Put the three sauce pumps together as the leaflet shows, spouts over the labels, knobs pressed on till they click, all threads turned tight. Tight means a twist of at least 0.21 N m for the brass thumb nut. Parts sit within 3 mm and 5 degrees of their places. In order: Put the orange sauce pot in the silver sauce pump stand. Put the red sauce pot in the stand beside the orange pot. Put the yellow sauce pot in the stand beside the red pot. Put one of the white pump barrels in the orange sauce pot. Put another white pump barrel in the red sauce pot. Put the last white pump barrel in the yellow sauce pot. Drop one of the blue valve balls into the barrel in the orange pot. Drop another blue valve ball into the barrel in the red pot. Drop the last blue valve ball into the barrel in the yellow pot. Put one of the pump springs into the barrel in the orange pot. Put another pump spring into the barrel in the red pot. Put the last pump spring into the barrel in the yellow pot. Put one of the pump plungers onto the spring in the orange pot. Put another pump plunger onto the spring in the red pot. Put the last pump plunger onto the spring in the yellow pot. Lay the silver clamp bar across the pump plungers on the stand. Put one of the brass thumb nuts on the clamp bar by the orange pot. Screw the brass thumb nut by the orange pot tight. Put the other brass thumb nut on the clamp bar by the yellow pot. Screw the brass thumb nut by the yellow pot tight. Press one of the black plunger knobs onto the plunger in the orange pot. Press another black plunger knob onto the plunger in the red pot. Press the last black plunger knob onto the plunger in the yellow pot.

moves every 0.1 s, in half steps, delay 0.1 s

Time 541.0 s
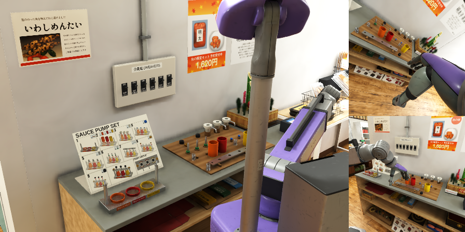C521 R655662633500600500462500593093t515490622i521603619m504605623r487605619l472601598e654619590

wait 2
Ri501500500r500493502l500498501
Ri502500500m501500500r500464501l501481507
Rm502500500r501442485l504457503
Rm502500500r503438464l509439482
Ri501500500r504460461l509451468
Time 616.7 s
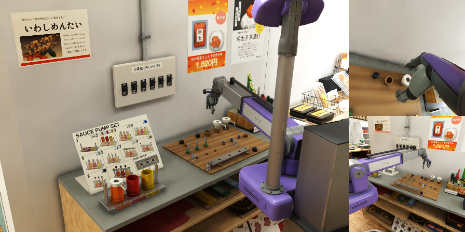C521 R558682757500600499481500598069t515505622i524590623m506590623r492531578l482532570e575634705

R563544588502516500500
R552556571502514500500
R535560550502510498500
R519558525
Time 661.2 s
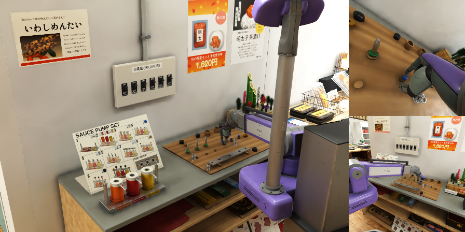C521 R575723727500600500471500596011t515526622i515569623m506536587r491531578l482532570e594668678

Rt500505500
Rt500505500i500500501
Rt500504500i499502501
Rt500504500
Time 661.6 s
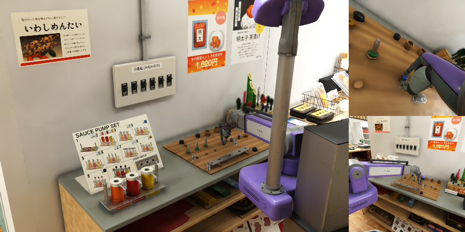C521 R575723727500600500471500596003t515531622i516563622m506536587r491531578l482532570e594668678

Rt500504500i500498500
Rt500504500i501496499
Rt500499500i501495499
Rt500502499i500498500
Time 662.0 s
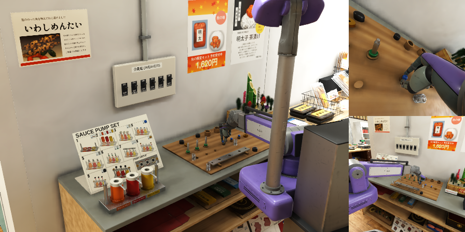C521 R575723727500600500471500596000t515535622i516563622m506536587r491531578l482532570e594668678

Rt501509497i501494499m500499498r500499498l501500499
Rt502516494i501489497m500498496r500499496l501499496
Rt502516494i502486497m500498496l502499496
Rt502514494i502486496m500498496r500499496l502499496
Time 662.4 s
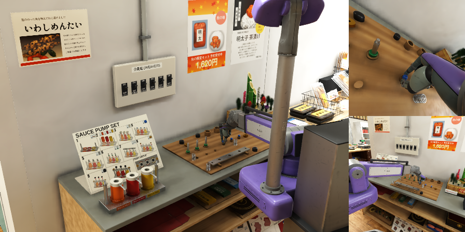C521 R575723727500600500471500596000t515537622i516563622m506535584r492531576l482532568e594668678

Ri502485496m500498496r500499496l502500496
Rm500498496r500499496l501499496
Rm500499496r500499496l501499496
R502496500m500499496r500499496l500499496
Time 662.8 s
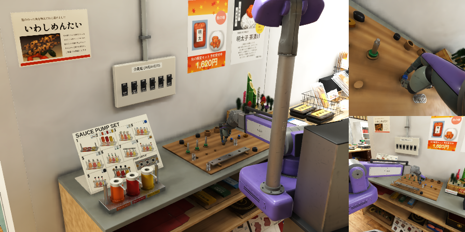C521 R575723727500600500471500596000t515537621i516562622m506533580r492529572l484531562e594668678

R500488500m500499496r500499496
R500478498m500499496r500499496l500500498
R498468496500498500500m500499496r500499496l500501498
R494462494
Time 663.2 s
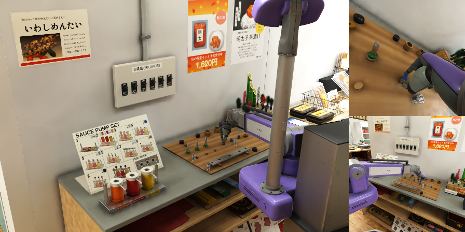C521 R575720727500600500471500596000t515537621i516562622m507532575r492528568l483530559e594666678

R485460487500496500500m500500497r500500497
R475458479500494500500
R466460470500490500500
R458460465500488500500m500501498r500501498
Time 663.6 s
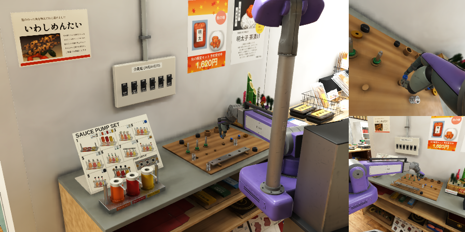C521 R571712724500600500468500595000t515537621i516562622m507532572r492528565l483531557e592660676

R452462461500488500500
R446462457500488500500
R445466453500486500500
R441468450500484502500
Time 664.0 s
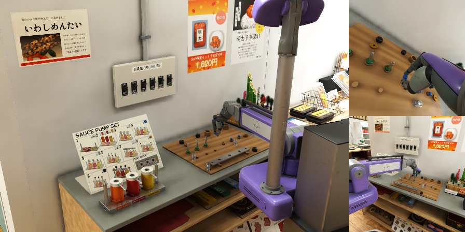C521 R561705716501600500460500592000t515537621i516562622m507533570r492529565l483531557e586654670

R439470450500484502500
R441472450498484502500
R439474450498484500500
R439474450500484500500
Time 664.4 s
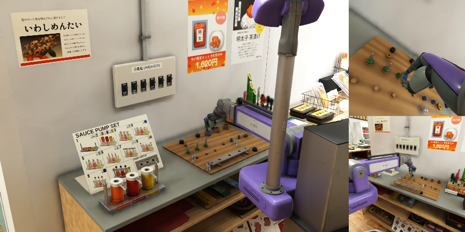C521 R549699706500600500450500587000t515537621i516562622m507533570r492529565l483531557e579649662

R439478448500486502500
R439478448498484502500
R437480448498484502500
R439482448500484500500t501513495r500500498l501500500
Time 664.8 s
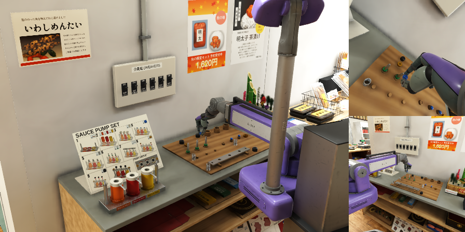C521 R537695697500600500442500581000t515537621i516562622m507533570r492529565l483531557e571646656

R439484446500484500500
R439484446500484502500
R439486446498484502500
R441486444498486502500
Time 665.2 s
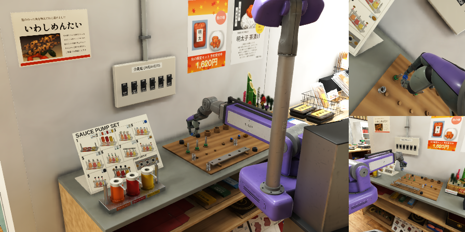C521 R526692687501600501434500575000t515537621i516562622m507533570r492529564l483531556e562643649

R443488443498486502500
R443488441500484502500
R446490439500484500500
R446488439500486500500
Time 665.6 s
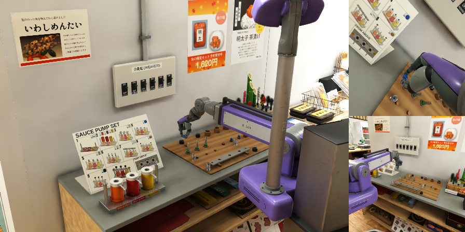C521 R514690676500600500427500568000t515537621i516562622m507533570r492529564l483531556e555642642

R448488437498486502500
R450486437498486502500
R450486437500486502500
R450486437500486500500
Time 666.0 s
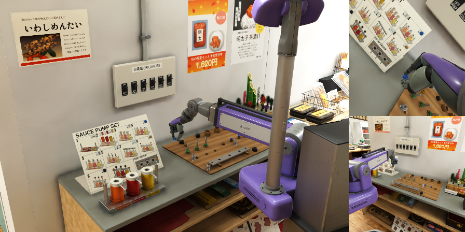C521 R502688662500600500420500560000t515537621i516562622m507533570r492529564l483531556e547640634

R450488437500486500500
R452486437498486502500
R452486435498486502500
R452484435498486502500
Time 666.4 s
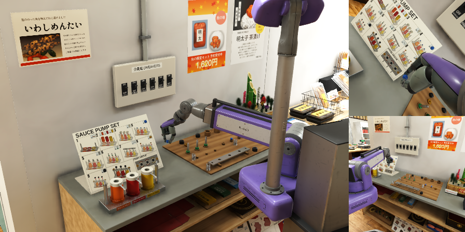C521 R491686650500600500415500552000t515537621i516562622m507533570r492529564l483531556e539638626

R452482435500486500500
R452482437500486500500
R452482435498486502500
R452482435498486502500
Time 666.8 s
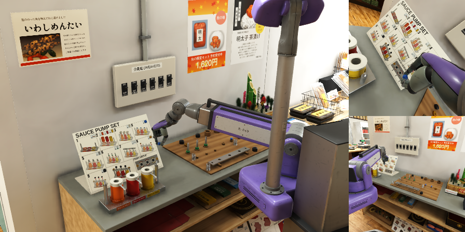C521 R483683639501600501411500545000t515537621i516562622m507533570r492529564l483531556e532635618

R452484435498486502500t502512495
R450484435500486500500
R450486435500486500500
R450488435500486502500
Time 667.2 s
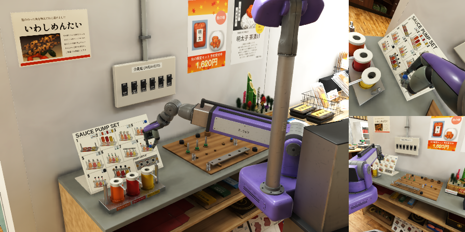C521 R471680624501600500406501535000t515536621i516562622m507533570r492529564l483531556e523633610

R452492435498486502500
R452496435498486502500
R452498435498486500500
R450502435500486500500
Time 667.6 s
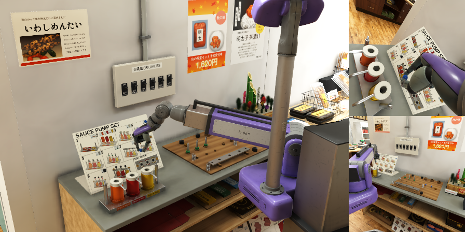C521 R461679611500600500404500526000t515536621i516562622m507533570r492529564l483531556e515632602

R450504435500486500500
R452506435500486502500
R452510435498486502500
R454514437498488502500
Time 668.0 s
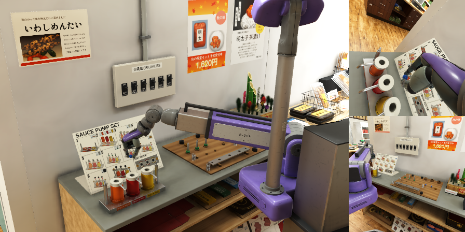C521 R451680598500600500401500517000t515536621i516562622m507533570r492529564l483531556e505632594

R455520441498488500500
R459522446500488502500
R465526454500490502500
R472530460500492502500
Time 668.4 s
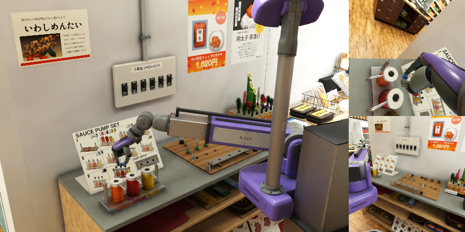C521 R443684588501600500400501510000t515536621i516562622m507533570r492529564l483531556e496635586

R480536473500494500500
R487536481
R495538490
R500538496
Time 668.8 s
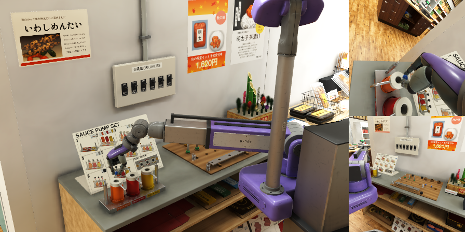C521 R438692581501600500400501506000t515536621i516562622m507533570r492529564l483531556e491641582

R502532502
R502524502
R502510502
R502502500
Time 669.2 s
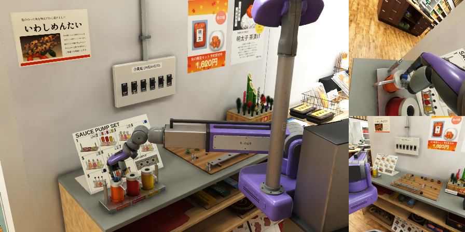C521 R438697581500600500400500506000t515536621i516562622m507533570r492529564l483531556e491647582

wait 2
R502498504
R502498506
R502498506
hold
